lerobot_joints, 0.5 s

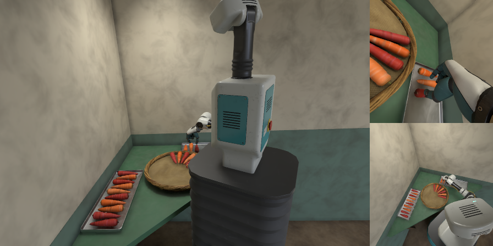R joints -1 41 94 33 -55 -6, 449 -477 96, 2 -19 -98, 99 13 0, 20, tips 15 23 124, 15 71 125, 7 43 74, -10 40 66, -22 39 60. Torso joints 453. Base. Camera -201 662 717, 50 -80 -34, -86 -52 -5
{"j1.pos": -0.8, "j2.pos": 40.9, "j3.pos": 94.2, "j4.pos": 33.4, "j5.pos": -54.8, "j6.pos": -6.0, "grip.pos": 20, "thumb_x.pos": 14.5, "thumb_y.pos": 22.5, "thumb_z.pos": 124.4, "index_x.pos": 14.9, "index_y.pos": 71.3, "index_z.pos": 125.4, "middle_x.pos": 6.6, "middle_y.pos": 43.0, "middle_z.pos": 73.9, "ring_x.pos": -9.7, "ring_y.pos": 40.0, "ring_z.pos": 65.8, "little_x.pos": -21.5, "little_y.pos": 39.4, "little_z.pos": 59.9, "t1.pos": 453.0, "forward.pos": 0.0, "left.pos": 0.0, "turn_left.pos": 0.0}

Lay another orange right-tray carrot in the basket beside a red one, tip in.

{"j1.pos": 13.4, "j2.pos": 40.1, "j3.pos": 73.9, "j4.pos": 46.6, "j5.pos": -49.6, "j6.pos": -44.9, "grip.pos": 21, "thumb_x.pos": 14.6, "thumb_y.pos": 22.7, "thumb_z.pos": 124.4, "index_x.pos": 14.8, "index_y.pos": 71.0, "index_z.pos": 125.3, "middle_x.pos": 6.6, "middle_y.pos": 43.2, "middle_z.pos": 74.2, "ring_x.pos": -9.7, "ring_y.pos": 40.0, "ring_z.pos": 65.8, "little_x.pos": -21.4, "little_y.pos": 39.5, "little_z.pos": 59.9, "t1.pos": 453.0, "forward.pos": 0.0, "left.pos": 0.0, "turn_left.pos": 0.0}
